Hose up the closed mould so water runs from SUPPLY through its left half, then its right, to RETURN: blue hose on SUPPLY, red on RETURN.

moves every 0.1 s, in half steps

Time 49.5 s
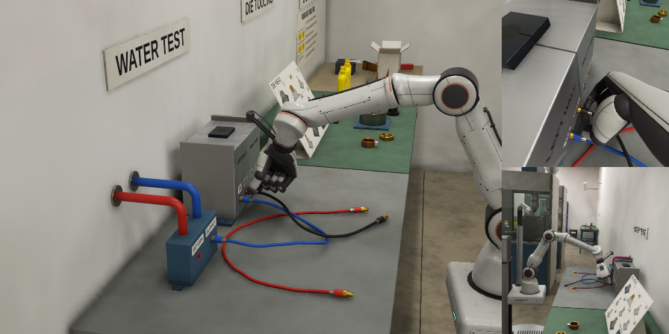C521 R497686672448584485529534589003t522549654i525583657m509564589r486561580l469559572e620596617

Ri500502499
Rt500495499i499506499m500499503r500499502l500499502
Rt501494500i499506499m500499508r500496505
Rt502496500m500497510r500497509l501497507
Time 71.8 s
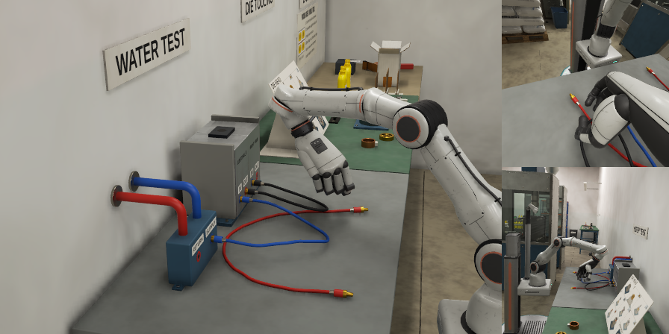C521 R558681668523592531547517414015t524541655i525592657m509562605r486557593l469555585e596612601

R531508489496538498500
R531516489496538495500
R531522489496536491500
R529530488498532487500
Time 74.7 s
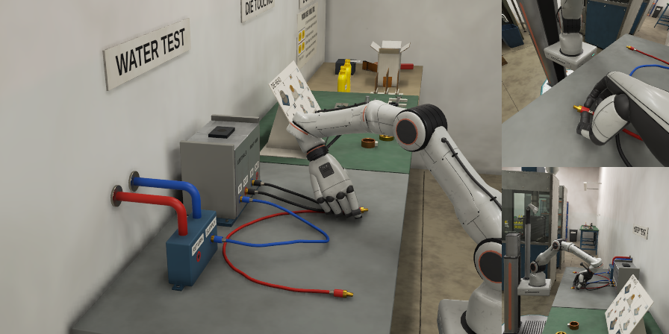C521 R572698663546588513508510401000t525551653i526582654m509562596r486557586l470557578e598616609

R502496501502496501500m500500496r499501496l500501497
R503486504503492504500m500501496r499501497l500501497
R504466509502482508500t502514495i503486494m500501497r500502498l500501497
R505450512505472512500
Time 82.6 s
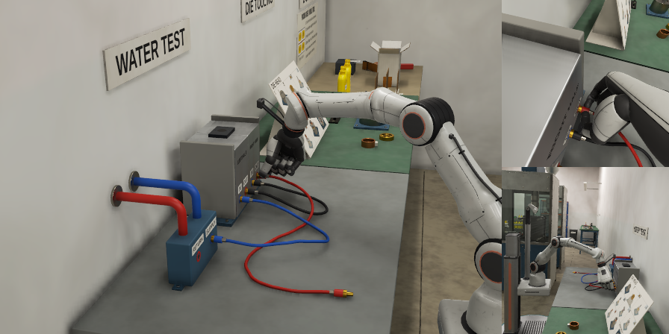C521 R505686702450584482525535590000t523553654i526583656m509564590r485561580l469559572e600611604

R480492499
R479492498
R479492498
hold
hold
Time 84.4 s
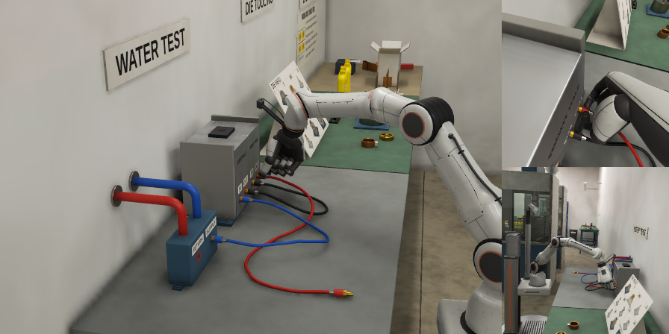C521 R505686702449584482525535590000t523553654i525583657m509565589r485561580l469559572e600610603

Rt506529482i507470480
R504496497t502515493i503484492
R508496498t500499500i500499500r501500500l499500500
R508498498i500501500
R506498497501500498500t500498500i500502500
R504500497t500498499i500502499
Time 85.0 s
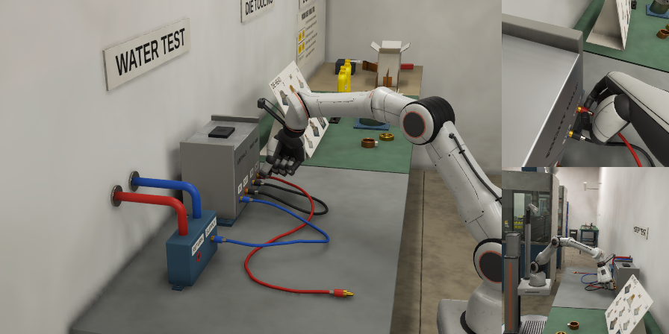C521 R505686702450584482525535590002t523551654i525584657m509565589r486561580l467559572e600610603

Rt500497500i500503500r499500500l501500500
Rt500494500i499504500m500498507r499498505l502498505
Rt501494501m500499508r499499506l501499505
Rt501497500m500499508r500499504l501499505
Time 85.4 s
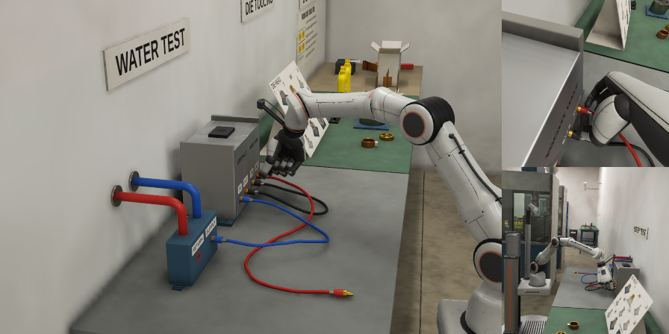C521 R505686702450585482525534591008t523547654i525588657m509563593r485560583l469558575e600610603

Rm500500508r501496506l502497505
R503494499i500499499m500499507r501497506l502497505
R507490499m500500503r500498505l501499505
R516480500m499500503r500500503l500500502
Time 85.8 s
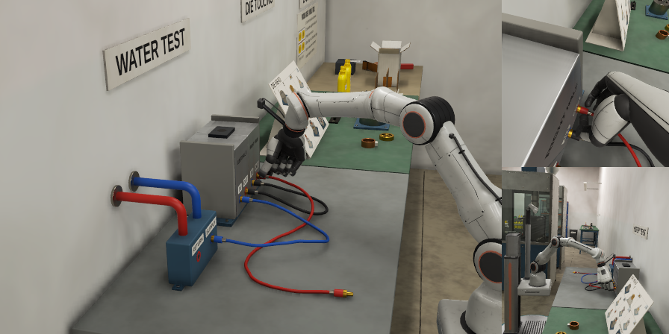C521 R506685702450585482525534591009t524545654i525589656m509562603r486556591l470555582e600610603

R529468502r500501502l500500502
R538458493500492500500r500501502
R542456477502482501500t500499500i500501500m500500502
R533466459503472499500t500496500i499504500
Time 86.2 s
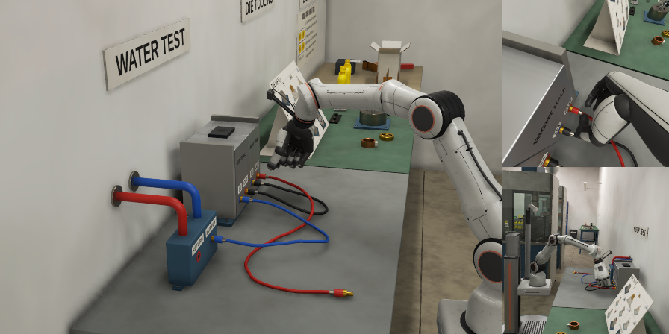C521 R513678701451585479519534592009t524545654i525589656m509562604r486557593l470555584e606605600

R522484446504464500500
R513496437504462500500
R511498436504462500500
R511498438504462502500
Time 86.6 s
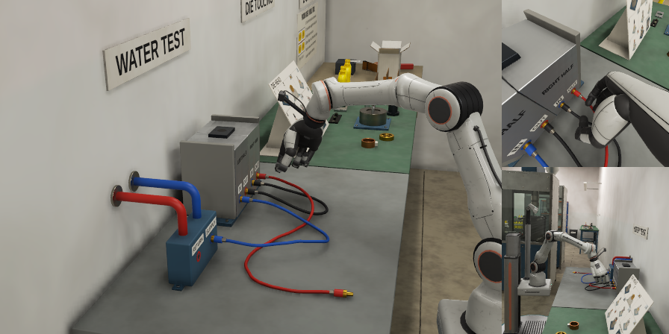C521 R517676688458586470494530595015t524541654i524593656m509562606r486557594l470555584e612599593

R512500439502462501500
R513500437502460501500
R511498436504460502500
R511498438503462504500
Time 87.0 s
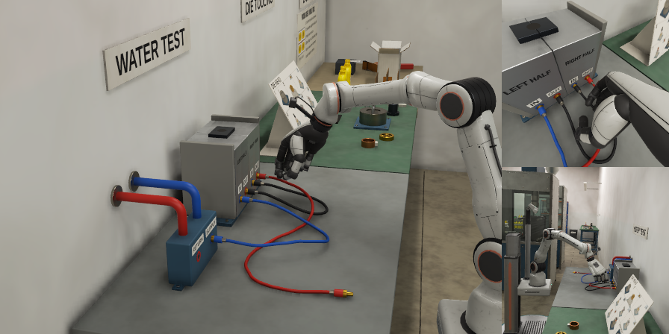C521 R520676674467586462466527590015t524541654i524593656m509562606r486557594l470555584e617595587

R511498438501462503500
R512500439501460503500
R511498438501460503500
R510498435501462503500
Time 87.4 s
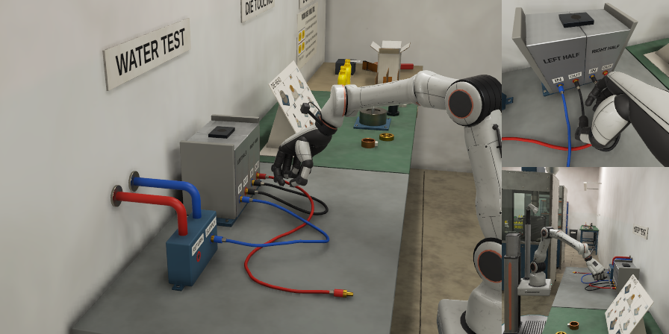C521 R522676660477587456441524577015t524541654i524593656m509562606r486557594l470555584e620593583

R510500435501462503500
R510500435500460504500
R511500438500460504500
R511498438500462504500
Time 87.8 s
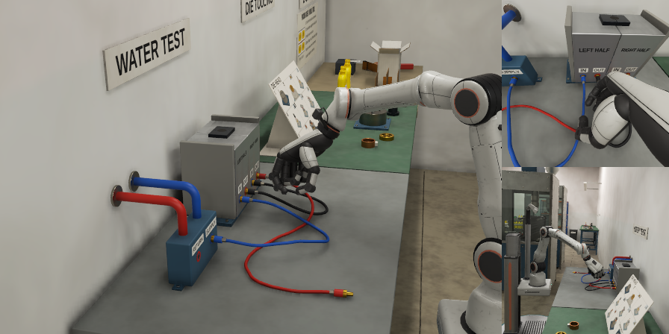C521 R525677647488587453421521558015t524541654i524593656m509562606r486557594l470555584e622592580

R510498435498462504500
R510500435498460504500
R510500435498460504500
R510498435498462504500
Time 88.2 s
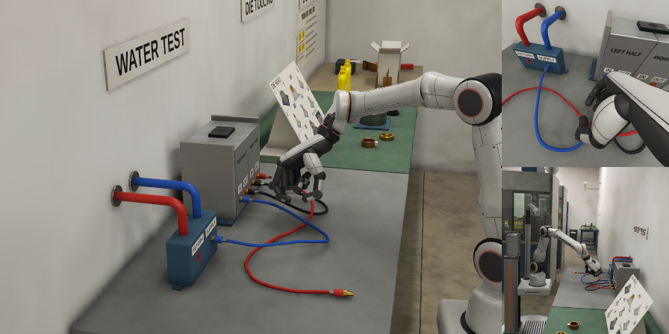C521 R528677633499587451407517533015t524541654i524593656m509562606r486557594l470555584e623591578

R510498435498462504500
R511500433498460504500
R510500435498460504500
R510500435496462503500
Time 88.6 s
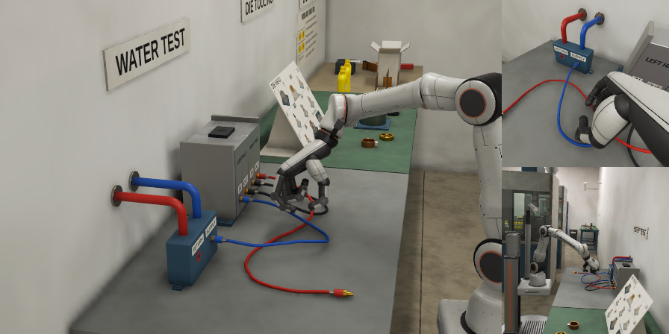C521 R530677619510588453401514504015t524541654i524593656m509562606r486557594l470555584e623590576

R510500435497462501500
R510500435497462501500
R510500435496460503500
R510500435496462503500
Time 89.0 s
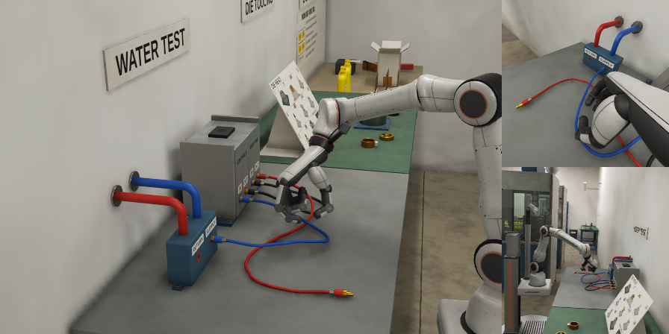C521 R533677605521588457404512476015t524541654i524593656m509562606r486557594l470555584e621590575

R511500433495462502500
R509500432495460502500
R511500433495460502500
R510500435495462502500
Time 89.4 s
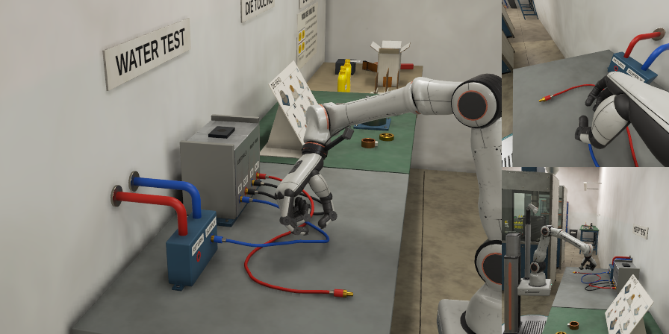C521 R535677593529588462413509452015t524541654i524593656m509562606r486557594l470555584e619591573

R511500433496462500500
R511500433496462500500
R511500433495462502500
R510500435496462500500
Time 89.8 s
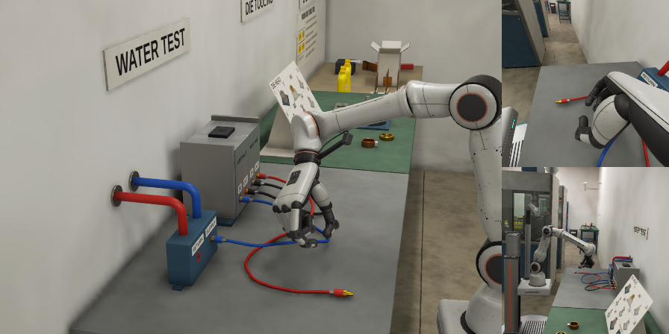C521 R538677577538588471432505427015t524541654i524593656m509562606r486557594l470555584e617591571

R511498433494462499500
R511502433494462499500
R512510434496462500500
R511526438496464500500
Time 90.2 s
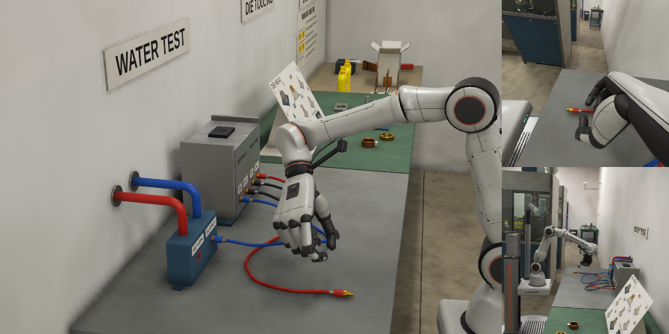C521 R541678565544587480453503412015t524541654i524593656m509562606r486557594l470555584e613591569

R510540447494470499500
R510550460496476498500
R508546472496484498500
R505532482497490501500
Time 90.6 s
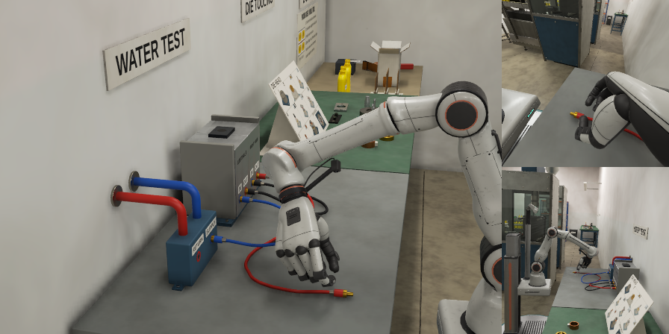C521 R543687555548587488474501403015t524541654i524593656m509562606r486557594l470555584e607593568

R503518490
R502506496500498500500
hold
R502500501
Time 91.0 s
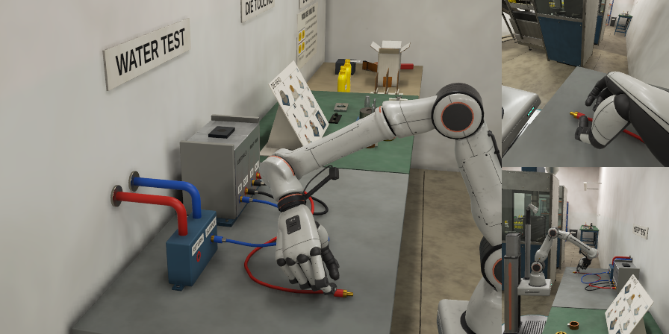C521 R543690553549586489477500403015t524541654i524593656m509562606r486557594l470555584e606594568

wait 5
R502500501
hold
hold
Rt500503500
R505502503i500499500
R510506503500502500500t501507499i501495499m500500498r500500499l500501499
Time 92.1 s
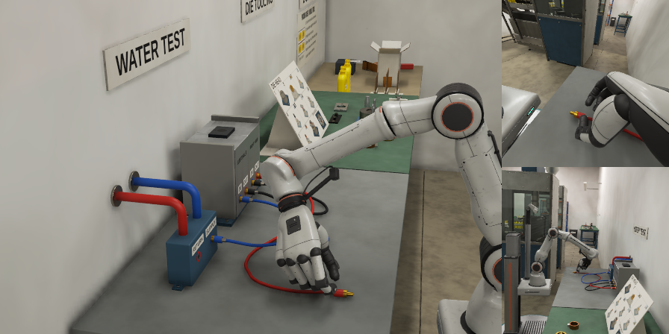C521 R544691554549587489477500403013t524543654i524593656m509562606r486557594l470555584e606594568

R512514504t500501500i500498500m500500499r499500500l500501500
R510520503499502502500t500501499i500497499
R508524502t500506498i501492497m500500497r500501497l501500497
R504520500t500502501i500496501m500500501r500500501l501500500
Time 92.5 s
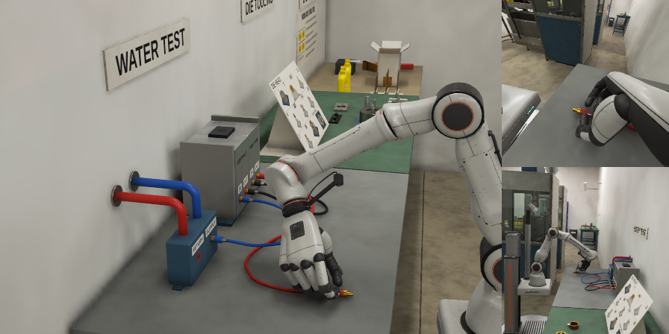C521 R545695554548587487475500403007t524547653i525588655m509562603r486557593l469556584e606594568

R502514501t500502501i500497501
R500508500t500501502i500497502
Ri501495500
Rt500503500i501495500
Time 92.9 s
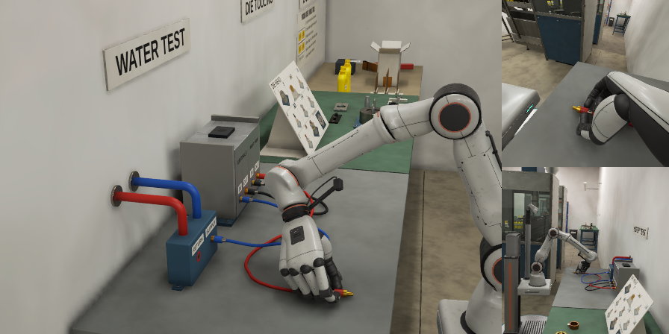C521 R545697554548587487475500403002t525549655i525584657m509561605r486557594l470556584e605594568

Rt500503498i500496498r500500499
Rt501509495i501491495m500500496r500500496l500500497
Rt502514493i503486492l501500496
Rt502515493i503486492m500500495r500500496l501501496
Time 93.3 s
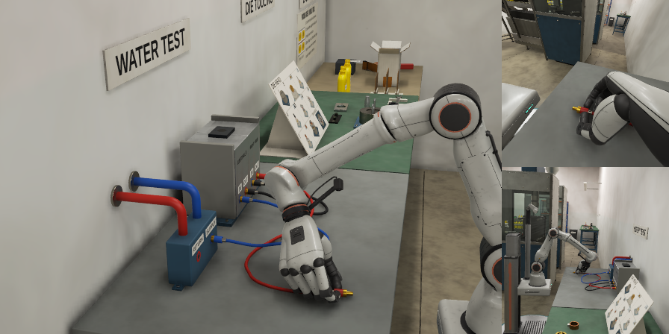C521 R545697554548587488475500403000t525551654i526582656m509562603r486557592l470556582e605594568

R502498501t502516493i503485492m500500495r500500496l501501496
R500492500500504500500r500501496
R499484497501510498500m500500496r500501496l500501497
R495472493503522499500m500500496r500501496l500501497
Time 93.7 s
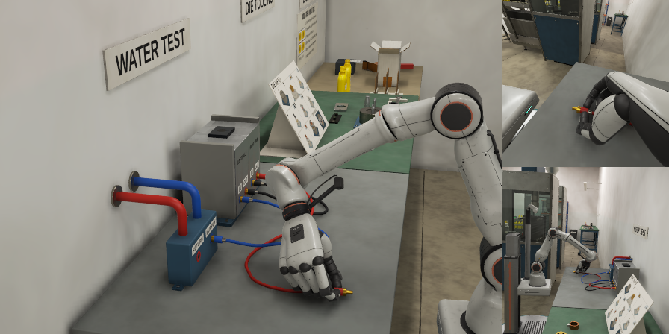C521 R545696554548586486472500404000t525551654i527581656m509562596r486558586l470557577e606594568

R491466491502532501500
R490468490501536503500m500500496r500501496l500501497
R491478491501536503500
R493482492503538504500i502486493m500501497r500501497l500501497
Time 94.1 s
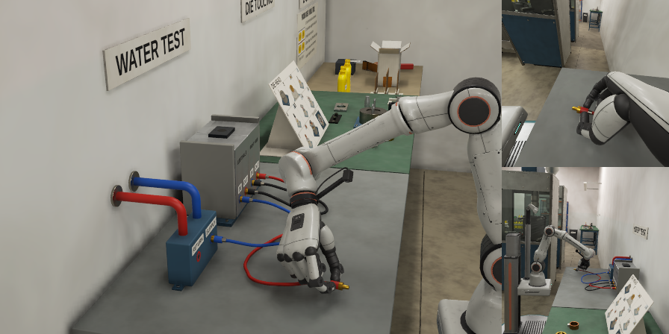C521 R542690551543587476449501414000t525551654i527581656m509562592r486558582l469559574e615591566

R494486490504538505500
R495490488506538506500m500502498r499502499
R494492490507538508500
R496492491509538509500
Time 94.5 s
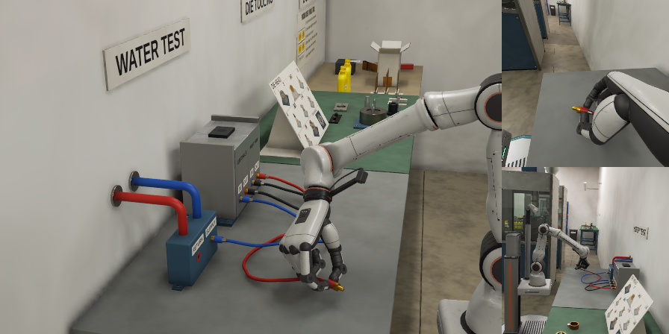C521 R540688548532589468427503432000t524551654i526582656m509564589r486560580l469559572e628588562

R497494489510538507500
R495496488510538507500
R495496488511536508500
R495496488512538507500
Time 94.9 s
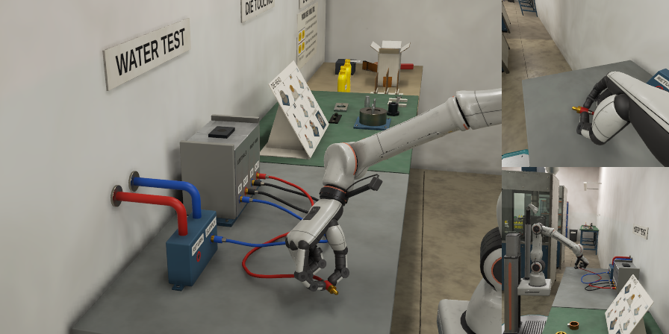C521 R538688546520593468411503455000t524551654i526582656m509564589r485560580l469559572e643587556

R494496486512538507500
R493496487513538505500
R492496489512538502500
R491496491512536502500
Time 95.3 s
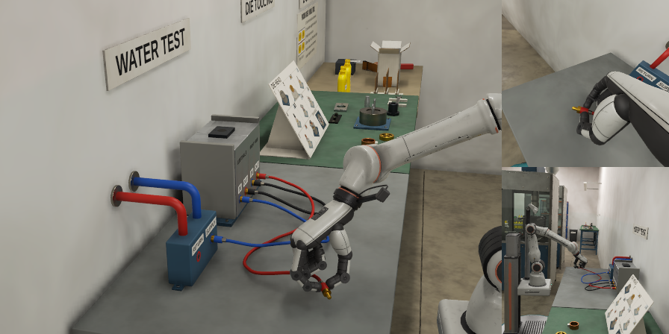C521 R536687544509595472402505483000t524551654i526582656m509564589r485560580l469559572e656589554

R491496491510534503500
R490496493508534502500
R489496494507532499500
R486496497507532499500
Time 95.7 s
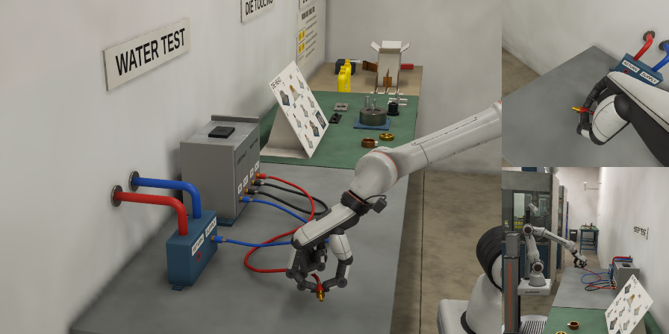C521 R533687542503597476400505508000t524551654i526581656m509564589r485560580l469559572e663590557

R483496498504534500500
R483496498503534499500
R483498502503536499500
R479498505500538500500
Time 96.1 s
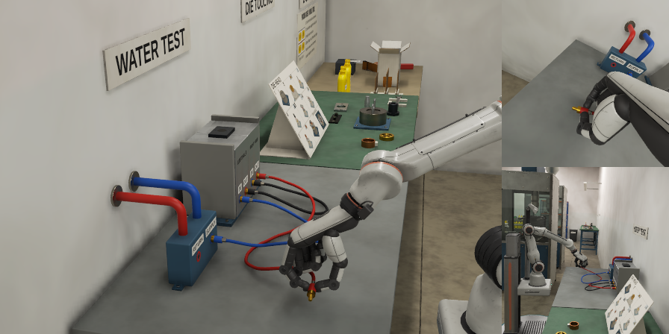C521 R529687542497598479406505533000t524551654i526581656m509564589r485560580l469559572e661590560

R477498508497538501500
R473498513497540501500
R470498518496540503500
R467498523495538504500t503516492r500501499
